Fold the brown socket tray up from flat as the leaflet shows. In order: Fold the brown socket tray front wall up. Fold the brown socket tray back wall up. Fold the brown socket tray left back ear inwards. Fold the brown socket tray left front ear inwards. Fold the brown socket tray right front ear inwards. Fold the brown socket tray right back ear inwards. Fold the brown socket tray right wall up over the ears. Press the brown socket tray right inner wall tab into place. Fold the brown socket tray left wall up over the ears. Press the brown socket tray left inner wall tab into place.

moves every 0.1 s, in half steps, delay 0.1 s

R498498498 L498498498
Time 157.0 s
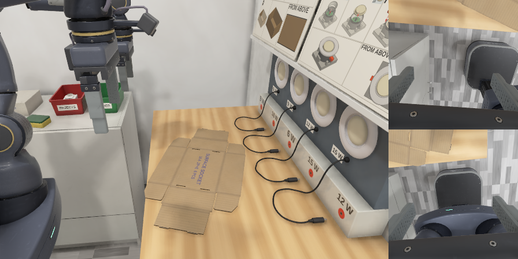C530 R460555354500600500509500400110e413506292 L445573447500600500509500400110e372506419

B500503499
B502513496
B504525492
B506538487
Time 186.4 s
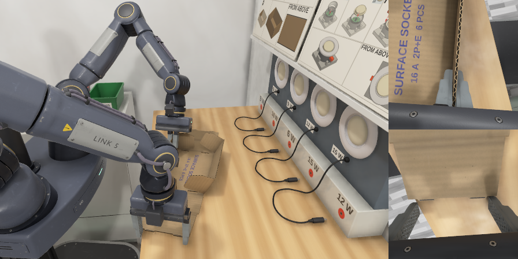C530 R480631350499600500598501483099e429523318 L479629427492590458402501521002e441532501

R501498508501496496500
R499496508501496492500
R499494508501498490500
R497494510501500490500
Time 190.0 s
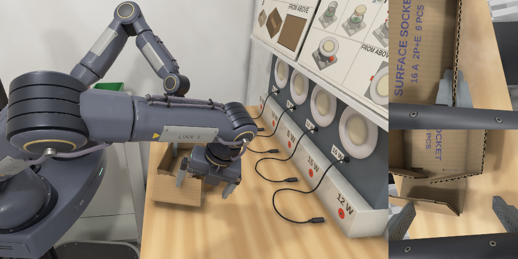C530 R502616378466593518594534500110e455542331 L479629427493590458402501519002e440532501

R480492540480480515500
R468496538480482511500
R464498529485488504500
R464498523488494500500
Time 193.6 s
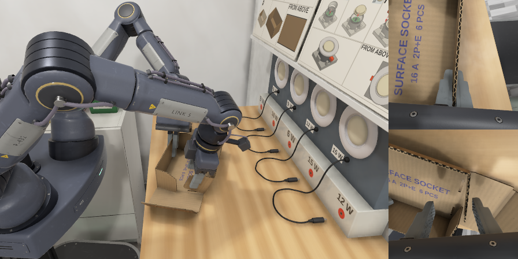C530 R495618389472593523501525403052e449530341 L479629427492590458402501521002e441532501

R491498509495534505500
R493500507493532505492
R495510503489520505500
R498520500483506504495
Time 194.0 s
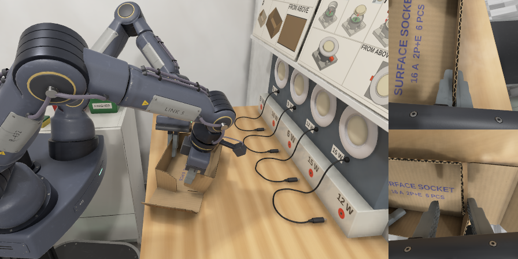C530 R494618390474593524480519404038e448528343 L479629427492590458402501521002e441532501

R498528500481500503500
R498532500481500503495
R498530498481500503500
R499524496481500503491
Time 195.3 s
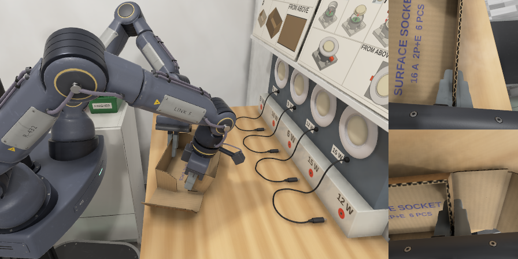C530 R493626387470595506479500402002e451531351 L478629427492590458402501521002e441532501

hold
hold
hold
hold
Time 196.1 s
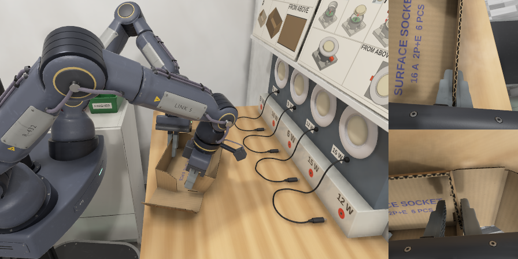C530 R496618387470595507480501402020e449529350 L478629427492590458402500521002e441532501

R481434479519502493480
R455466463520500491500
R439502459520500491500
R436532471517500492500
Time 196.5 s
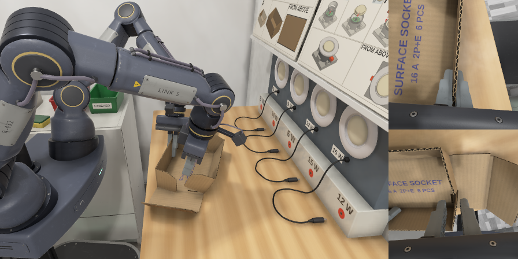C530 R488610381477595520480515403000e438520339 L478629427492590458402501521002e441532501

R447550490511500495500
R462558509504500499500
R482550530
R499534550e532518519
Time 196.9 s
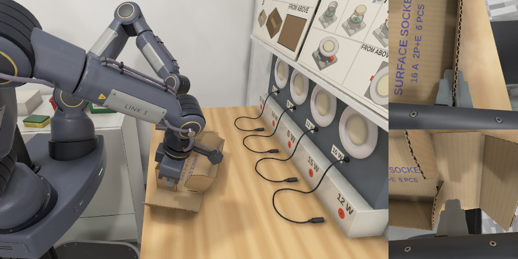C530 R480620381478594525480521404000e437520336 L478629427492590458402501521002e441532501

R509516562
R508504556
R497500548
R488498543
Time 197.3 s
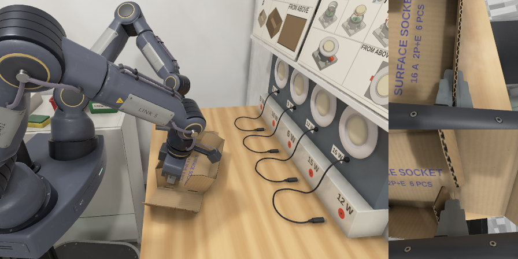C530 R482623392478594525480520404000e442523342 L479629427492590458402500520002e441532501

R481498536
R480498525
R484498516
R486500510
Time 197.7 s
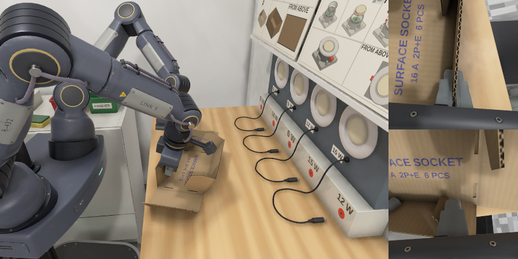C530 R478623399479594525480521404000e441522344 L478629427492590458402501521002e441532501

R491500505
hold
R505498493503494496500
R519494479503484490500
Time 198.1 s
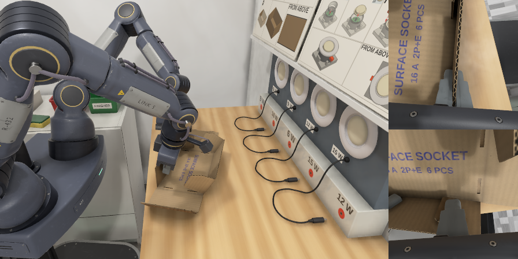C530 R477623400479595525482521404000e441522344 L478629427492590458402501521002e441532501

R524492461504476486500
R518488446504472484500
R507480436504470484500
R500466429504470484500
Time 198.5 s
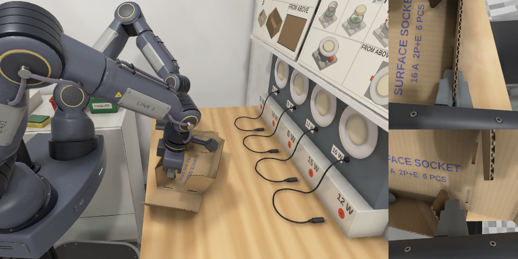C530 R481621391484596524500525403000e438520337 L478629427491590458402501521002e441532501

R499446439504472484500
R508422457504472484500
R512416471506470485540
R511428479506468485540
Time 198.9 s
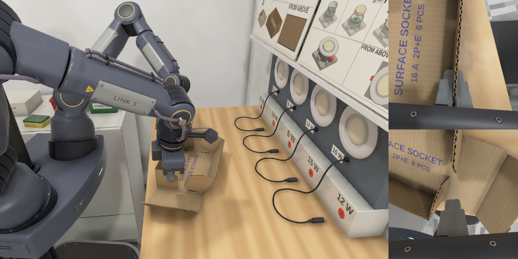C530 R483606380490596525526527407000e427516330 L478629427492590458402501521002e441532501

R508446475505466482540
R507452469505466482540
R506462460505466482540
R507468451507466483540
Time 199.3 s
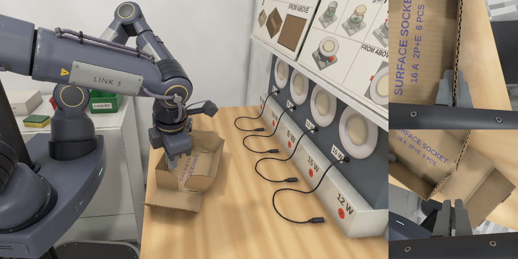C530 R485596373496596527552525418026e420513326 L478629427492590458402501521002e441532501

R508480447507466483540
R510490445505466480540
R508502445505466480540
R508512447507466483540
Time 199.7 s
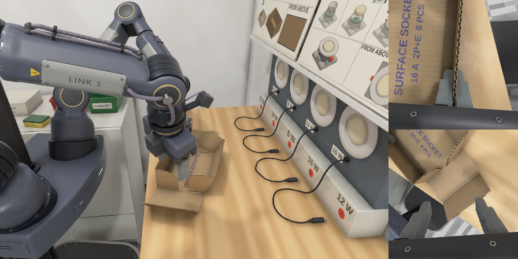C530 R487593363501595530571520433077e414513321 L478629427492590458402501521002e441532501

R507524449507466483500
R509536455505466480500
R507540465505466480500
R506542475505466480500
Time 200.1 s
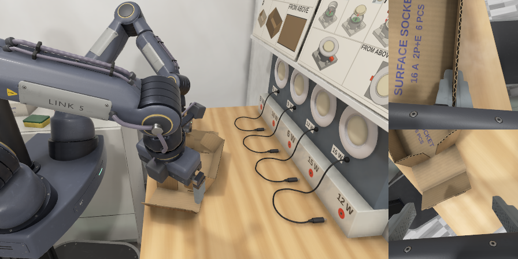C530 R489600352506593536589511456110e414516316 L478629427492590458402501521002e441532501

R505536482505466482500
R501530490505466482500
R501522494504474484500
R498510498503488492500
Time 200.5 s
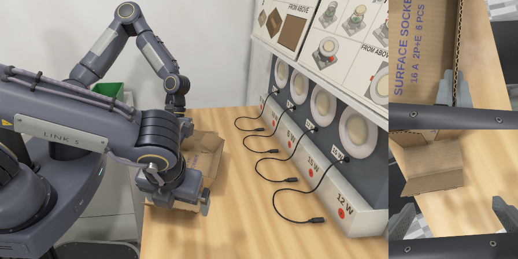C530 R490607349509591541598501478110e416519312 L478629427492590458402501521002e441532501

hold
R498498500500500500500
R500498500
R505516505502500498500
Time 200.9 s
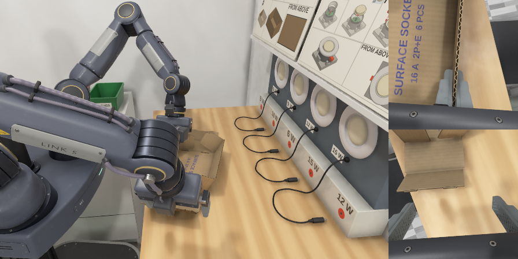C530 R489607349509591542598500480110e416519312 L478629427492590458402501521002e441532501

R514546514508500497500
R521568523512500498500
R525574534512500498500
R525566540
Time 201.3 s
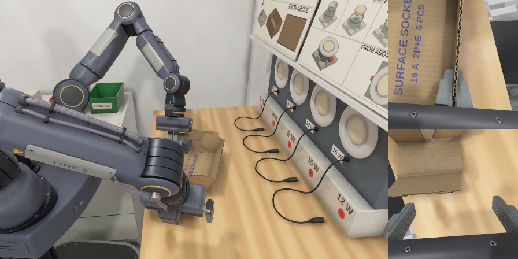C530 R494620354510587548598500480110e424526308 L478629427492590458402501521002e441532501

R518552541
R513538538
R508522531
R505508525
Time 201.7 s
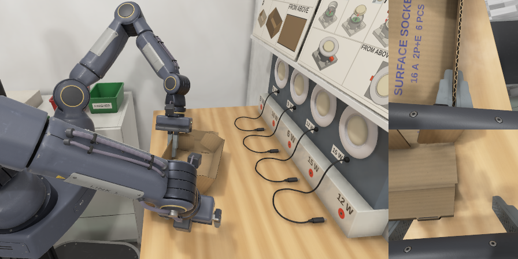C530 R497628361510587549598500480110e433531309 L479629427492590458402501521002e441532501

R501502520
R502496514502500500500
R501490508502500502500
R500486512499496508500
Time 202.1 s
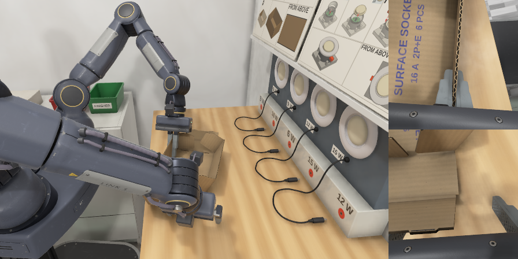C530 R498628364509587549598501480110e434531310 L479629427492590458402501520002e441532501

R501482518493490517500
R503478525491482523500
R503476533490478527500
R501476536489476523500
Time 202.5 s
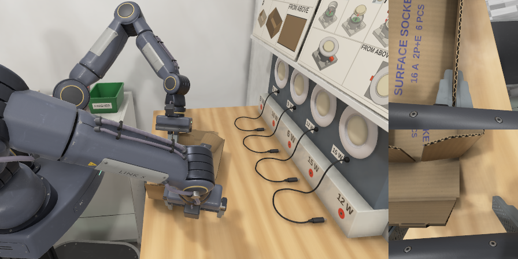C530 R498624368491589544599515492110e441533317 L479629427492590458402501520002e441532501

R503476539487474518500
R501480533490480513500
R499490518495492507500
hold
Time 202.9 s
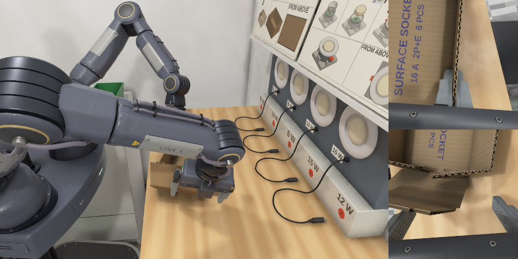C530 R499621374476590535597524504110e448535324 L479629427492590458402501520002e441532500

hold
hold
R500490516496490501500
R499482534494480501500
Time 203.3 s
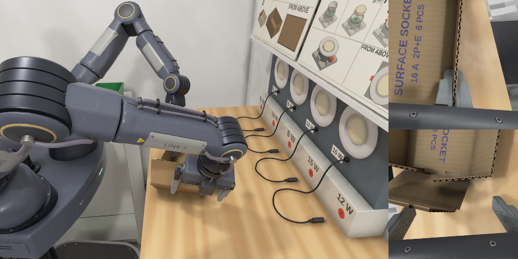C530 R499619376473591532596525508110e448536326 L479629427492590458402501521002e441532501

R486482540494482501500
R473486534494490501500
R465486531494498499500
R467488530496504499500
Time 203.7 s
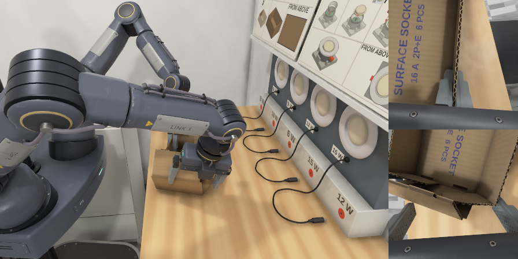C530 R494617383472592526596525513110e449533331 L478629427491590458402500521002e441532501

R476490525498508500500
R485492522500512500500
R491494519500518500500
R495496520500522500500
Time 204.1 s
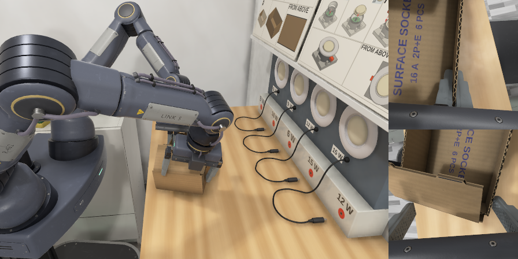C530 R492615387475593528597525502110e446530332 L478629427491590458402501521002e441532501

R499500520500526502500
R499502520498526502500
R499506520494524501500
R499510520488524500500
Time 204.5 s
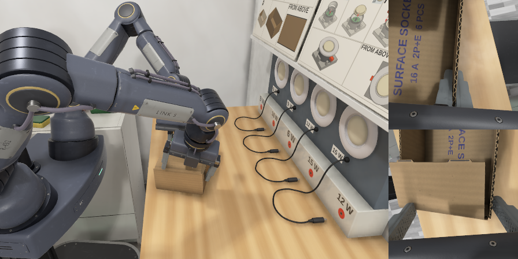C530 R492615390477593529596527488110e445528334 L478629427491590458402500521002e441532501

R501516520482520501500
R501520520477518503500
R502518512478524501500
R503512496480528501500
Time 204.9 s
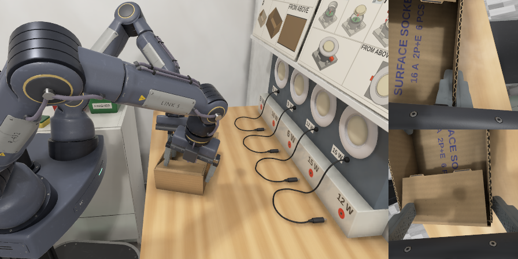C530 R493617393478596518592526471110e447528342 L478629427491590458402500521002e441532501

R503506482482532501500
R503504476485536504500
R501504476487538504500
R499502480488536502500
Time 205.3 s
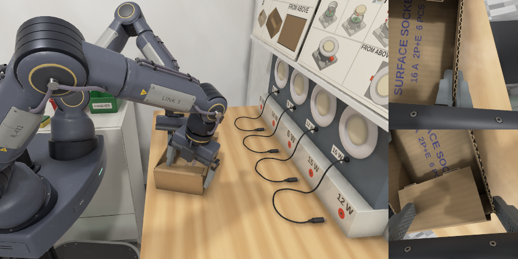C530 R493618389478597513579525444110e446526344 L478629427491590458402501521002e441532501

R495502481488536502500
R492502483489536505486
R489502490491536507500
R486502496491536507470
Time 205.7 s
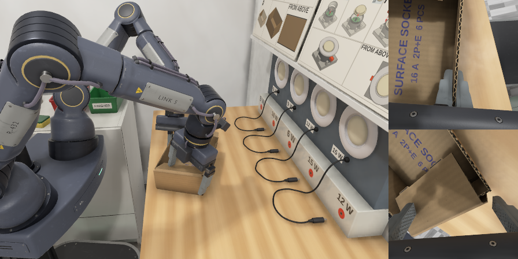C530 R491618387477597512561524425099e445525345 L479629427492590458402501521002e441532501

R490500503491536505500
R498502502493538505475
R503502505493538505500
R510502503491536505491
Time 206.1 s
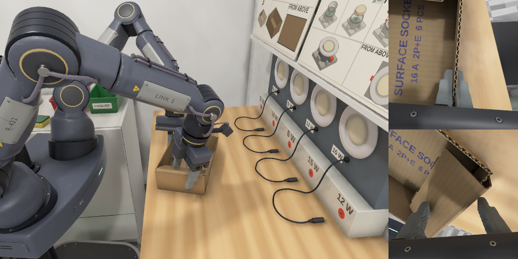C530 R490618388475596514541523412067e444524347 L479629427492590457402501520002e441532501

R511500508491536507500
R511502506495536507493
R509502505497538508500
R512502502497538508494
